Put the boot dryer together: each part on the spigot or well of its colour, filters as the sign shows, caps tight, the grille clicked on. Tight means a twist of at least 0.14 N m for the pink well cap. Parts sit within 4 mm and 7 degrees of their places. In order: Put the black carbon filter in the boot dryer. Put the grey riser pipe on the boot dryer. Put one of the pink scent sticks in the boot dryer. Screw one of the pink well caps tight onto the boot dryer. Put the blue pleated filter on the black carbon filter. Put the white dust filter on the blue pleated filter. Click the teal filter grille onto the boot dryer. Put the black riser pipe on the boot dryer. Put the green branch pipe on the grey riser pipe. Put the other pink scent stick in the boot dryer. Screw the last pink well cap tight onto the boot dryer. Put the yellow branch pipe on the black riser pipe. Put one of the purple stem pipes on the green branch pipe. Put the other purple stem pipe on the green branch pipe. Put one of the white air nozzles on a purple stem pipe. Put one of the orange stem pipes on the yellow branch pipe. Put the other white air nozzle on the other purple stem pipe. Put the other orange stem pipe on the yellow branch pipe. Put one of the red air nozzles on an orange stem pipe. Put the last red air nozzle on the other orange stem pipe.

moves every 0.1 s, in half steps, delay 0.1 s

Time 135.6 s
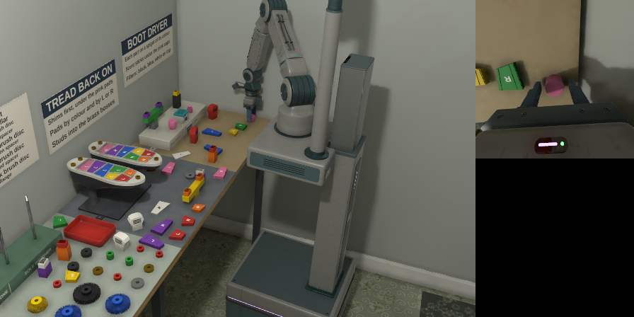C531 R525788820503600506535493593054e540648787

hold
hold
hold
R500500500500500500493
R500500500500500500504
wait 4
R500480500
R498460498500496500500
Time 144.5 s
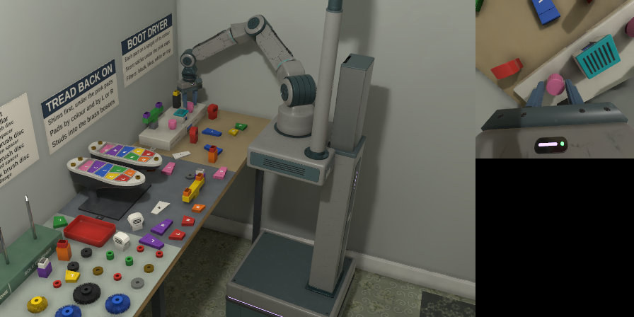C531 R452771814500600500424500435035e527670794

hold
R502502502
R502504502500500500494
R502506502500522500500
R502506500500566500500
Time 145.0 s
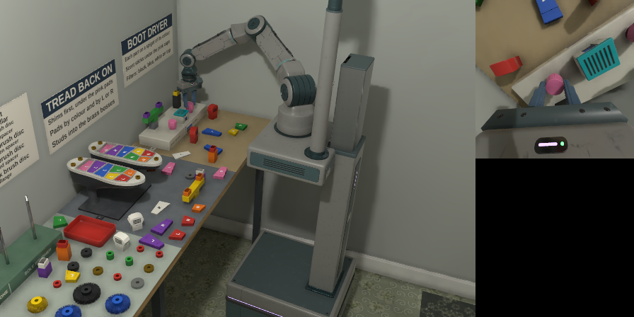C531 R452771814500600500424500434035e527671794

R502506500500600498500
R502506500500614498500e483482485
R502506500500616498500
R502506500500616498500
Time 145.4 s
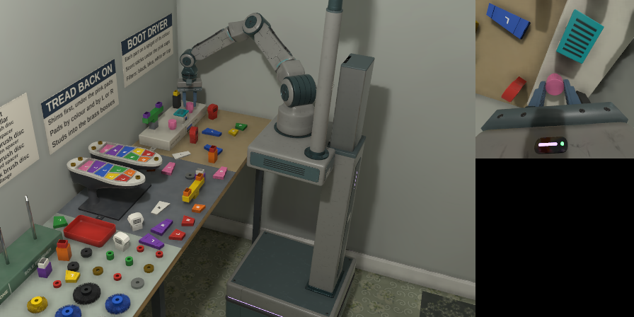C531 R452771814500600500400500495035e524668792

R502506500500616498500
R502506500500616498500
R502506500498616498500
R502506500498616498500e479490481
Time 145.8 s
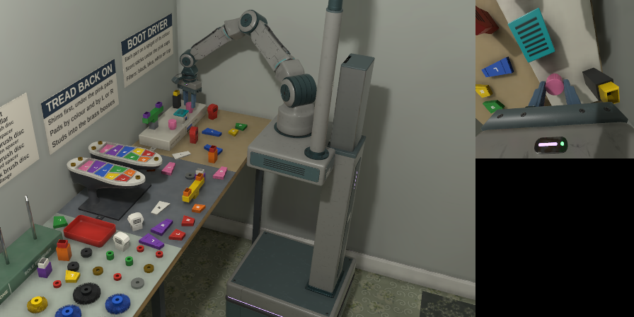C531 R452771814499600500427499568035e520663787

R502506500498616498500
R502506500498616498500
R502506500498616498500
R502506500498616498500
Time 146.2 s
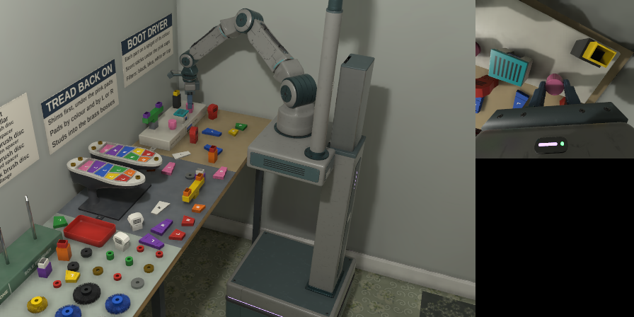C531 R452771814499600501498499600035e515660783

R502506500496616499500
R502506500496616499500
R502506500498616498500
R502506500498616498500e476498480
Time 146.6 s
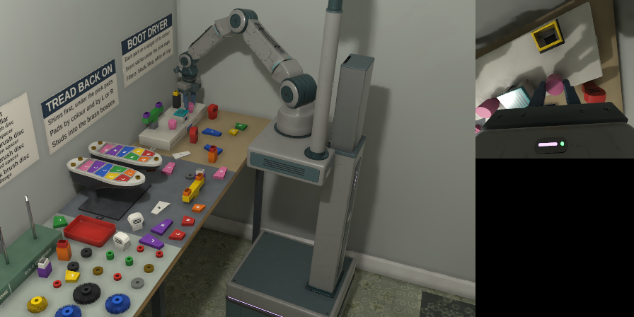C531 R452771814500600501570500572035e510657777

R502506500498616500500
R502506500498616500500
R502506500498616500500
R502506500498616500500
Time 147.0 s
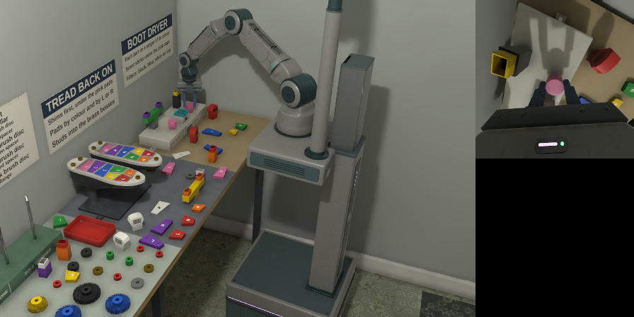C531 R452771814500600501600500500035e505656772

R502506500498616500500
R502506500500616498500
R502506500500616498500
R502506500500616498500
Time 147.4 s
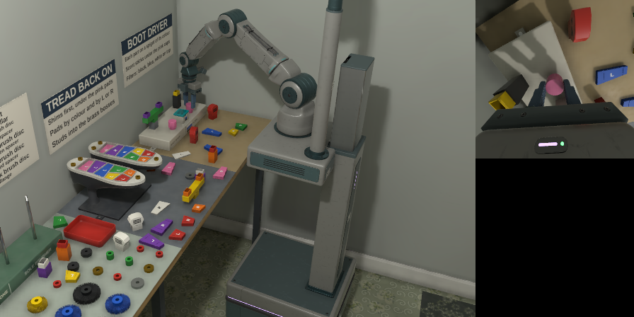C531 R452771814500600500570500429035e499656766

R502506500500616498500e476508476
R502506500498616498500
R502506500498616498500
R502506500498616498500
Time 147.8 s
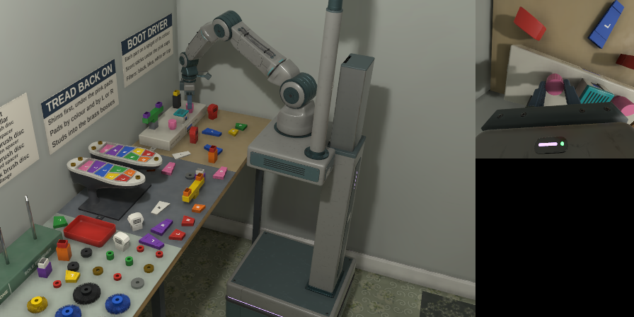C531 R452771814500600501498500400035e494657760

R502506500498616498500
R504506499498616498500
R502506500498592498500e470522467
R502504500498550498500
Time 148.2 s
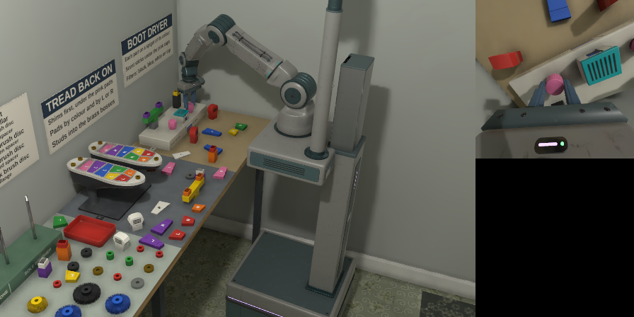C531 R452771814500600501428500431035e489659754

hold
hold
R502504500500502500513
hold
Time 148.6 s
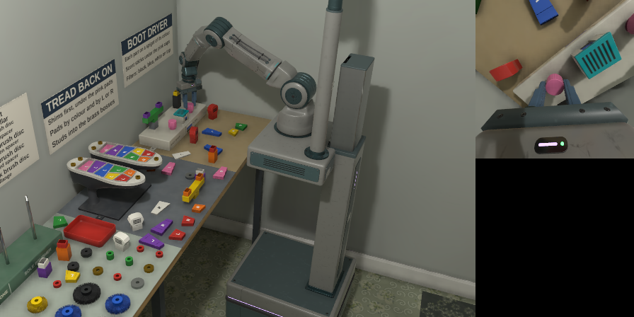C531 R452771814500600500420500440035e486661752

hold
hold
R500500500500494500500
R500500500500458500500
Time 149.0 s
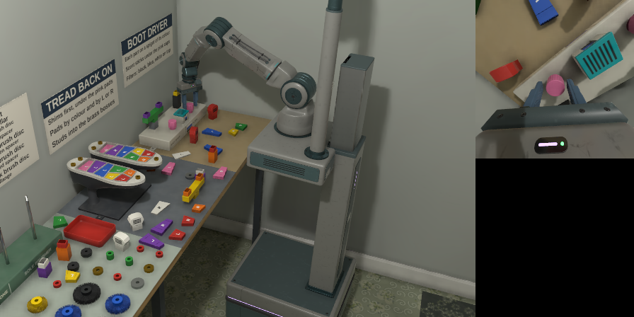C531 R452771814500600500419500441048e486661752

R500500500500416500500
R500498500500394500500
R500498500500390502500
R500498500500388502500
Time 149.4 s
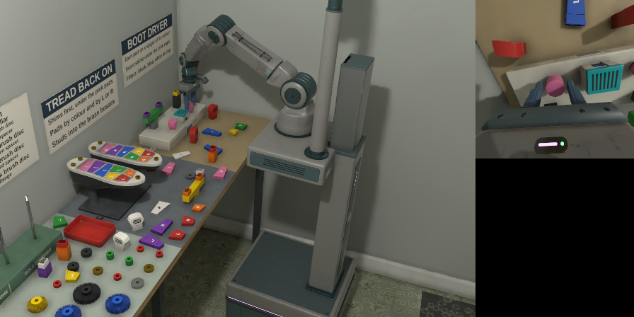C531 R452771814501600500464500407048e489660755

R500500500500388500500
R500500500500388500500
R498500500500390500500
R500500500500390500500
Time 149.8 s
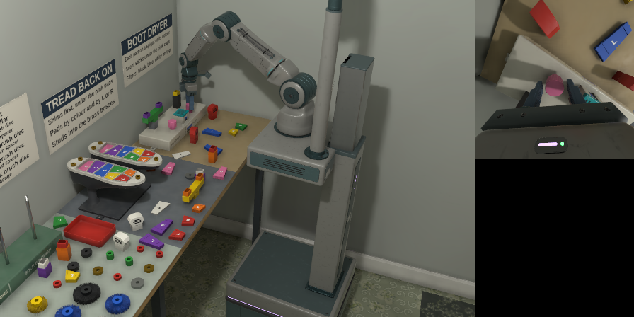C531 R452771814500600500541500409048e493657760

R500500500500388500500
R500500500498388502500
R500498500498390502500e532496535
R500498500500390500500
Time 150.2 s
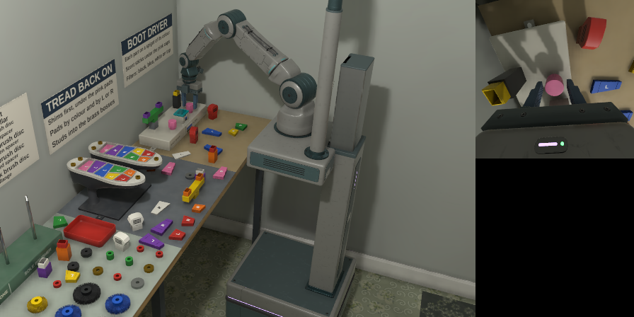C531 R452772814500600500593500464048e498656765

R500498500500390500500
R500500500500388500500
R502500502500388502500
R502500500500390502500
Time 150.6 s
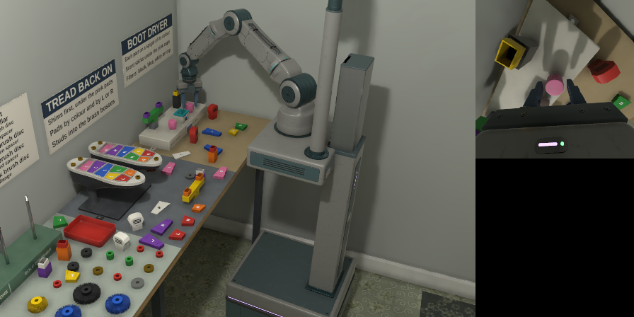C531 R452771814500600500591500541048e504656772

R500500498500390500500
R500500500500390500500e527512530
R500500500500388500500
R500500502500390502500
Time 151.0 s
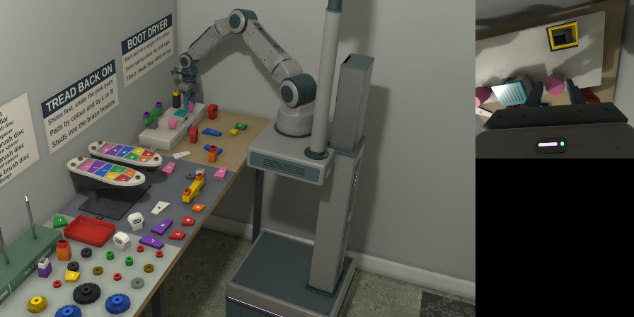C531 R452771814500600500536500593048e509658777

R498498498500390502500
R500500500500388500500
R502500500500388500500
R500500500500390502500
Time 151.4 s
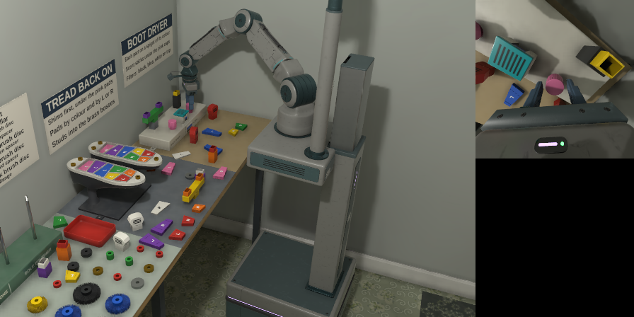C531 R452771814500600500459500591048e515660782

R500500500500390502500e527518526
R500500500500388500500
R500500502502388500500
R500500500500390502500
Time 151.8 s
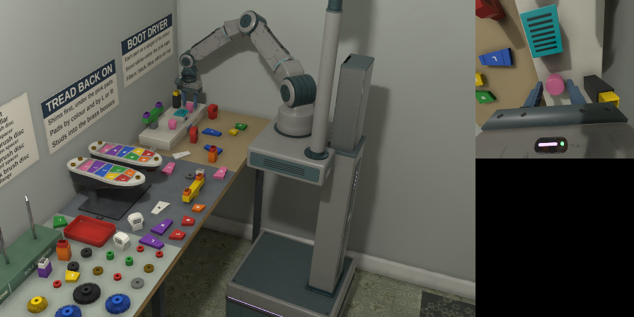C531 R452771814500600500407501536048e519664787

R502500498500390502500
R500500500500390502500
R500500500500388500500e522524521
R500500500500388500500
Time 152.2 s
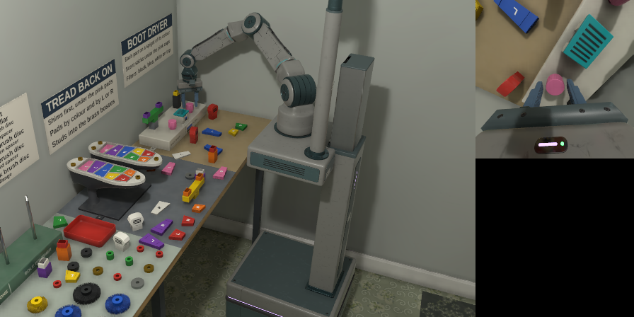C531 R452771814500600500408500461048e523667791

R500500502500396500500
R500500500500432502500
hold
R502500500500496500500
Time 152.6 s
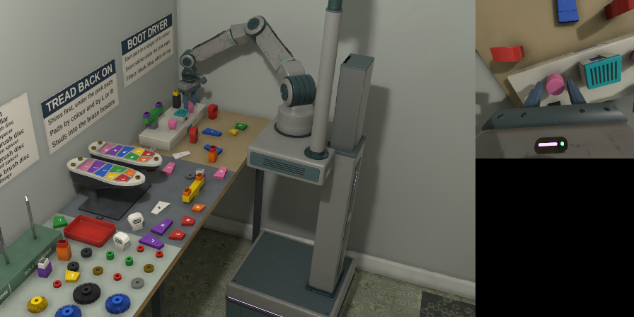C531 R452771814500600500446500416048e527671794

R500500500500500500481
hold
hold
hold
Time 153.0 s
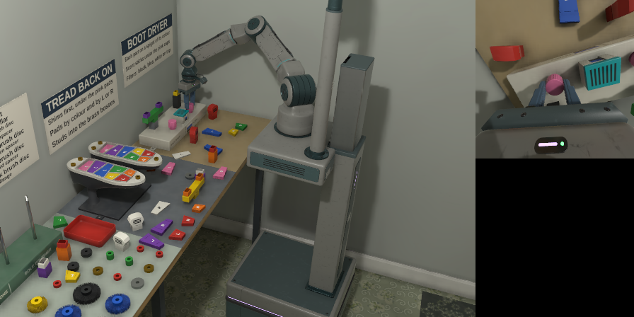C531 R452771814500600500447500415035e527671794

R500500502500508500500
R500500502500546500500
R500500502500590500500e488486490
R500500502500614498500
R500500500500618498500
